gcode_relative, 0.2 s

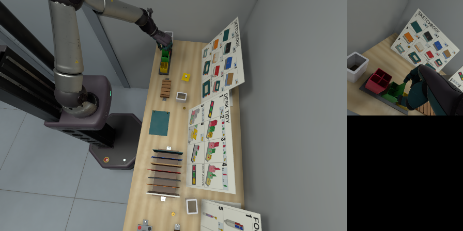R 434 411 121, 0 0 -100, 99 -11 0, 22, tips 15 20 124, 15 71 125, 7 44 66, -10 41 59, -21 41 54. Base. Camera 481 -316 881, 1 36 -93, 100 1 1

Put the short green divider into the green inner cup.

G91 G1 X-0.1 Y0.1 Z-14.6 A0.0 B0.1 C0.5 S6.9
M100 (thumb) -0.1 1.2 -0.2
M100 (index) -0.4 -1.1 -0.2
M100 (middle) 0.0 0.0 1.4
M100 (ring) 0.4 -0.5 1.1
M100 (little) -0.4 -1.0 1.0
